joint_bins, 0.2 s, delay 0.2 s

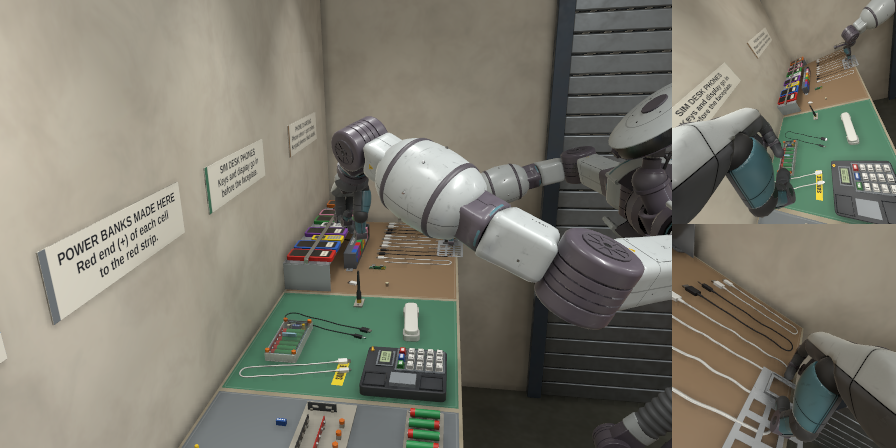R joints 117 86 -103 98 50 -87 109, 583 -763 10, 0 -4 -100, -3 -100 4, 17, tips 25 31 134, 26 83 136, 9 55 80. L joints 133 50 -81 82 113 -78 -25, 799 247 384, 0 0 -100, -50 87 0, 10, tips 24 -37 133, 26 -80 136, 9 -55 93. Torso joints 412. Base. Camera 599 1330 773, 20 -93 -31, -98 -20 -4

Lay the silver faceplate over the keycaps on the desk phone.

129 125 134 139 130 114 133 5 128 128 128 128 128 128 128 128 128 128 128 128 128 128 128 128 21 128 128 128 128 128 128 128 128 128 128 128 128 128
